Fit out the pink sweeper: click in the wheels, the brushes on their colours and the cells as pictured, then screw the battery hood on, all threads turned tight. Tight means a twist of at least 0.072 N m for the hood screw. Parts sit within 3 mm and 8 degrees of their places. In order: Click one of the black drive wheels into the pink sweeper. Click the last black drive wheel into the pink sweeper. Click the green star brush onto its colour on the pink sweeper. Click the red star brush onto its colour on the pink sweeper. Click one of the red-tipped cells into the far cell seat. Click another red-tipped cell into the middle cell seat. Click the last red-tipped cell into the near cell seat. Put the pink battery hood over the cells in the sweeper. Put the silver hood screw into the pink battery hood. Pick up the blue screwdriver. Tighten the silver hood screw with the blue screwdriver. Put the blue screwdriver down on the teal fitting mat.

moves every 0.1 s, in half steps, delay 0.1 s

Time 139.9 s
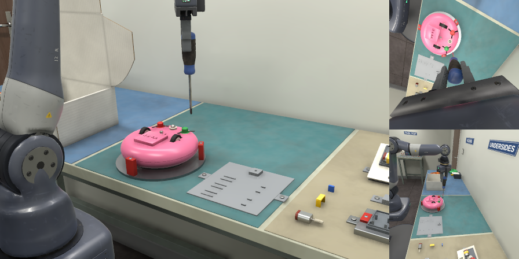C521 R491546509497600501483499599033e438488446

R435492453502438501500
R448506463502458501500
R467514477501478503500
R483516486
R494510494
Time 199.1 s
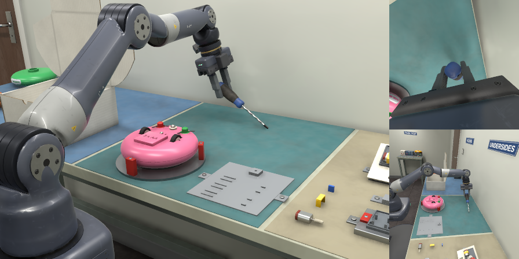C521 R518596569524597501568483571033e461531496

R486566529511498518500
R491558520512498516500
R495546513510498510500
R498534508508498507500
R500524504506500506500
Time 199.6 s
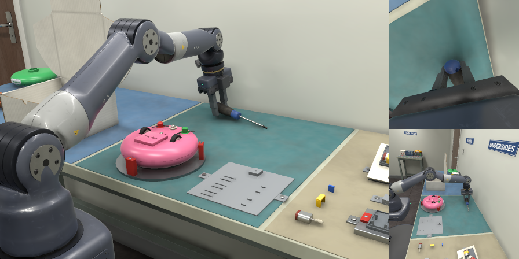C521 R516611574512599509568485571033e465539498

R500512500
hold
hold
R501498498
hold
hold
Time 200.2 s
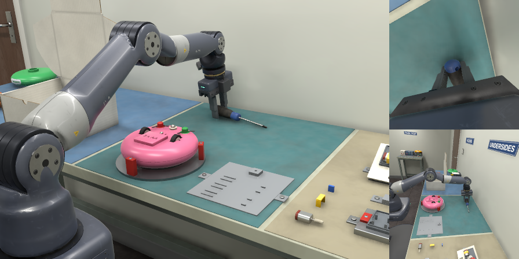C521 R516611575511599510569485571033e465539498

hold
R499498497500500500510
R499498497500500500508
hold
hold
R499494497
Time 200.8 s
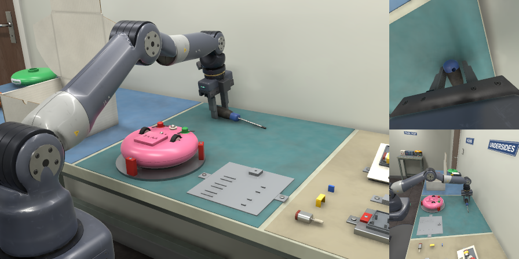C521 R516611575511599510569485571041e465539498

R498478496
R494454490504498498500
R489428480510498494500
R481410468518500492500
R474408457522500490500
